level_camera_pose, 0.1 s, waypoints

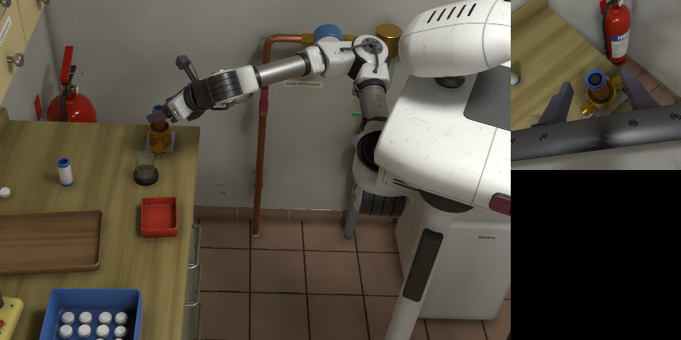R -179 1030 1316, -67 62 41, 52 0 86, 68. Base. Camera 1142, 3 68 73, 100 -4 0
R455757579433562541552500586068 B500500500

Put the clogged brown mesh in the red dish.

R451763582432562540550499586068
